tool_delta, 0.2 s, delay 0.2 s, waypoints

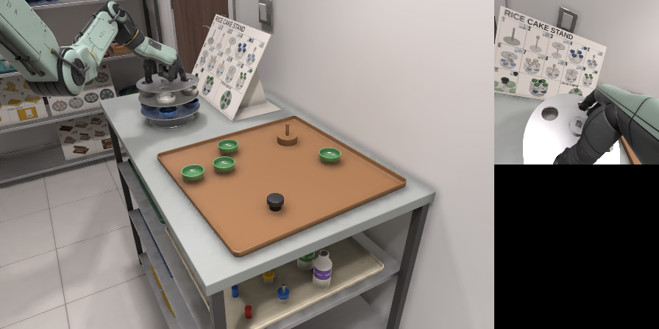R -273 429 1253, -3 97 24, 100 1 9, 60, tips 20 3 149, 20 111 152, 8 54 76, -13 52 67. Base. Camera 562, -2 51 86, 100 3 0

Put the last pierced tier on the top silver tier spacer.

R499501502500500499485t500516501i500487502m500500500r500499500 B500500500
